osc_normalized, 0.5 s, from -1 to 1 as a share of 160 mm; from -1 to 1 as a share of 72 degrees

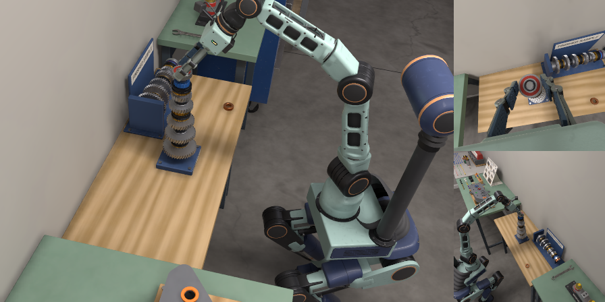R 556 -152 363, 56 -17 -81, -28 -96 1, 57. Base. Camera 639 1014 1136, -15 -72 -68, -99 12 9

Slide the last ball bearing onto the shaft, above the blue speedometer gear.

[-0.001, -0.002, -0.108, 0.000, 0.000, 0.000, 0.31, 0.000, 0.000, 0.000]
